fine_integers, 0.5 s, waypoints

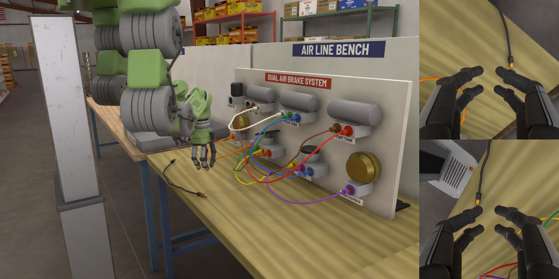R 340 125 920, 2 -3 -100, 80 60 0, 18, tips 19 -17 147, 18 17 146, -18 17 146, -18 -17 146. L 385 474 920, 0 -1 -100, -54 84 -1, 19, tips 19 18 146, 18 -17 147, -18 -17 146, -18 17 146. Base. Camera -137 -919 1360, 42 86 -28, 90 -44 -4
34050,12495,92029,13931,27792,-211,1825,1859,-1731,14672,1842,1694,14641,-1842,1686,14634,-1842,-1729,14631,38534,47395,91962,8900,-30122,110,1876,1862,1753,14645,1842,-1723,14667,-1842,-1741,14622,-1842,1670,14640,0,0,0

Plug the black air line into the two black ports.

29997,13765,85988,17088,26275,-62,1809,1859,-1726,14674,1842,1682,14644,-1842,1718,14625,-1842,-1699,14622,33136,50608,85918,11631,-29238,-64,1863,1862,1737,14640,1842,-1713,14672,-1842,-1735,14616,-1842,1660,14645,-12,-4,0
